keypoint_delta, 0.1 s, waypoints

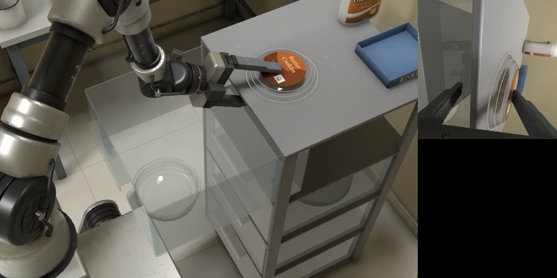R 118 1072 914, 87 42 26, 40 -91 12, 101. Camera 1269, -1 81 58, 100 1 0

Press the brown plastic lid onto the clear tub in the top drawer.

R481502495502497501499505499
